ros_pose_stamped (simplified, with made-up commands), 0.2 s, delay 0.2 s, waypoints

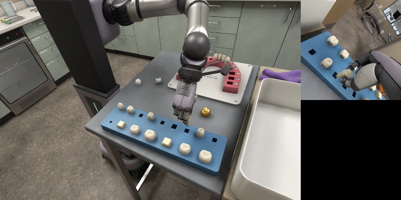R -234 -576 80, 1 0 -100, -100 -4 -1, 6, tips 13 25 104, 14 50 105, 5 36 56, -8 34 50. Base. Camera -553 -708 477, 58 46 -67, 52 -84 -13
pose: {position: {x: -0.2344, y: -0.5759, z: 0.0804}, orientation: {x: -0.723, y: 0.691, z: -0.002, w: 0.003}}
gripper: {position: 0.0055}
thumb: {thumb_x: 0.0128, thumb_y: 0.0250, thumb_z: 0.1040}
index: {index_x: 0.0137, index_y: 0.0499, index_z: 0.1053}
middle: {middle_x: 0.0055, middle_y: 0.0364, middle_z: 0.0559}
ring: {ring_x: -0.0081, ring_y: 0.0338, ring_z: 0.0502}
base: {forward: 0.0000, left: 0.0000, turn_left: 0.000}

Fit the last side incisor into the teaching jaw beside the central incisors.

pose: {position: {x: -0.1026, y: -0.5571, z: 0.1227}, orientation: {x: -0.764, y: 0.645, z: -0.002, w: 0.002}}
gripper: {position: 0.0000}
thumb: {thumb_x: 0.0137, thumb_y: 0.0360, thumb_z: 0.1008}
index: {index_x: 0.0153, index_y: 0.0389, index_z: 0.1013}
middle: {middle_x: 0.0055, middle_y: 0.0375, middle_z: 0.0530}
ring: {ring_x: -0.0081, ring_y: 0.0338, ring_z: 0.0491}
base: {forward: 0.0006, left: 0.0000, turn_left: 0.000}
